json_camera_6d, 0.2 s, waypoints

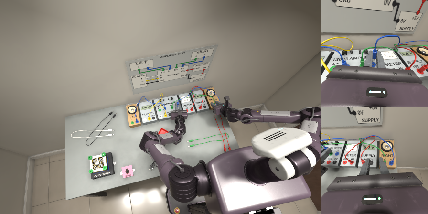R 372 -25 1254, -26 -36 90, 94 -30 15, 27. L 125 -18 1313, -3 -77 64, 100 -2 2, 11. Base. Camera 2067, 0 -45 -89
{"right": {"position": [0.372, -0.025, 1.254], "rotation": [-0.210, -0.884, -0.417, 0.943, -0.296, 0.154], "gripper": 0.027}, "left": {"position": [0.125, -0.018, 1.313], "rotation": [-0.001, -0.639, -0.770, 1.000, -0.025, 0.019], "gripper": 0.011}, "base": [0.000, 0.000, 0.000]}

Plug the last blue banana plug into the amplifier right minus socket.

{"right": {"position": [0.373, -0.025, 1.253], "rotation": [-0.208, -0.884, -0.418, 0.943, -0.295, 0.155], "gripper": 0.027}, "left": {"position": [0.124, -0.018, 1.323], "rotation": [-0.002, -0.641, -0.767, 0.999, -0.026, 0.019], "gripper": 0.000}, "base": [0.000, 0.000, 0.000]}
